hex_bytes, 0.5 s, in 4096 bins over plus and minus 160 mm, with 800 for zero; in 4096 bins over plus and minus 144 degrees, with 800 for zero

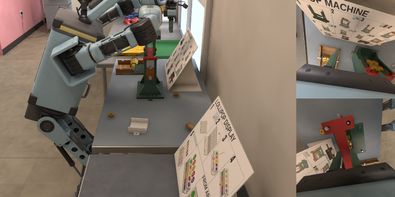R 11 528 1619, 0 100 1, -100 0 1, 28. L 135 461 1837, 0 100 0, 0 0 -100, 42. Base. Camera 762, 0 45 89, 100 0 0

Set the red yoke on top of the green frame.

8007FD825800800800A398008008008008008009D1800800800
